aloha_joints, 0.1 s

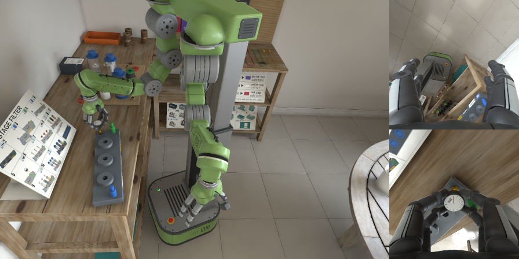R joints -6 -13 38 90 67 -156 -136, 436 -156 106, -1 0 -100, -87 -49 0, 19, tips 19 -17 145, 18 18 145, -18 19 146, -18 -19 146. L joints 73 -43 96 64 108 161 -133, 180 511 221, 0 0 -100, 98 20 0, 126, tips 18 74 147, 18 -74 147, -18 -74 147, -18 74 147. Torso joints 834. Base. Camera 431 861 965, -35 -65 -68, -91 41 8
[1.266, -0.755, 1.680, 1.121, 1.891, 2.815, -2.321, 1.00, 0.018, 0.074, 0.147, 0.018, -0.074, 0.147, -0.018, -0.074, 0.147, -0.018, 0.074, 0.147, -0.113, -0.221, 0.661, 1.575, 1.170, -2.717, -2.371, 0.15, 0.019, -0.017, 0.145, 0.018, 0.018, 0.145, -0.018, 0.019, 0.146, -0.018, -0.019, 0.146, 0.834, 0.000, 0.000, 0.000]

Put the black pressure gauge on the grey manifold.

[1.266, -0.755, 1.680, 1.121, 1.891, 2.815, -2.321, 1.00, 0.018, 0.074, 0.147, 0.018, -0.074, 0.147, -0.018, -0.074, 0.147, -0.018, 0.074, 0.147, -0.112, -0.218, 0.649, 1.582, 1.162, -2.706, -2.379, 0.03, 0.018, -0.006, 0.140, 0.018, 0.000, 0.138, -0.018, -0.002, 0.137, -0.018, 0.002, 0.137, 0.834, 0.000, 0.000, 0.000]
